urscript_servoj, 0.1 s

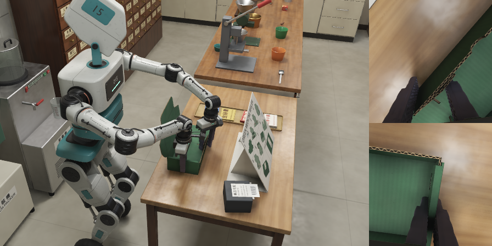R joints 84 27 -96 85 84 -80 -120, 504 -117 825, 1 0 -100, 0 -100 0, 9. L joints 80 9 -87 49 86 -86 -1, 572 80 823, -8 -4 -100, -65 -75 8, 44. Torso joints 343. Base. Camera 795 -1432 2033, -18 80 -58, 97 23 2
servoj([1.4616, 0.4639, -1.6806, 1.4921, 1.4731, -1.3985, -2.1026]) # right
rq_move(237) # right
servoj([1.3918, 0.1530, -1.5268, 0.8575, 1.5094, -1.5054, -0.0127]) # left
rq_move(167) # left
set_torso([0.343])
set_base([0.000, 0.000, 0.0000])

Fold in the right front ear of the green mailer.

servoj([1.4500, 0.4574, -1.6848, 1.4770, 1.4785, -1.3953, -2.1085]) # right
rq_move(254) # right
servoj([1.3865, 0.2642, -1.5226, 0.9663, 1.5657, -1.4600, -0.4093]) # left
rq_move(168) # left
set_torso([0.342])
